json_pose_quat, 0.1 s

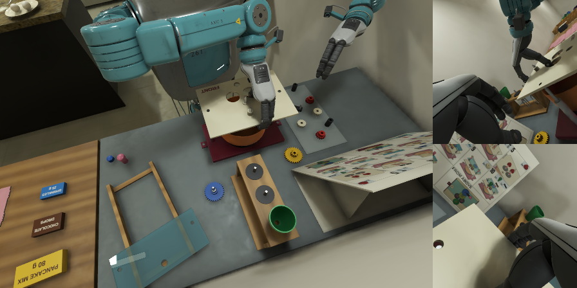R 479 -26 166, -4 -8 -100, 96 -27 -2, 84, tips 16 -3 124, 21 97 125, 4 96 126. L 493 187 203, 21 -45 -86, -36 78 -50, 27, tips 15 -26 124, 21 -68 125, 4 -68 125. Base. Camera 737 -277 603, -46 20 -87, 52 85 -8
{"right": {"position": [0.479, -0.026, 0.166], "rotation": [0.018, 0.795, 0.604, -0.041], "gripper": 0.084, "thumb": [0.016, -0.003, 0.124], "index": [0.021, 0.097, 0.125], "middle": [0.004, 0.096, 0.126]}, "left": {"position": [0.493, 0.187, 0.203], "rotation": [0.058, -0.209, 0.943, -0.253], "gripper": 0.027, "thumb": [0.015, -0.026, 0.124], "index": [0.021, -0.068, 0.125], "middle": [0.004, -0.068, 0.125]}, "base": [0.000, 0.000, 0.000]}

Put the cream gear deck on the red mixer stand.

{"right": {"position": [0.480, -0.025, 0.160], "rotation": [0.022, 0.795, 0.605, -0.041], "gripper": 0.070, "thumb": [0.019, 0.041, 0.121], "index": [0.020, 0.067, 0.125], "middle": [0.004, 0.084, 0.125]}, "left": {"position": [0.494, 0.187, 0.203], "thumb": [0.015, -0.025, 0.124], "middle": [0.003, -0.068, 0.125]}}
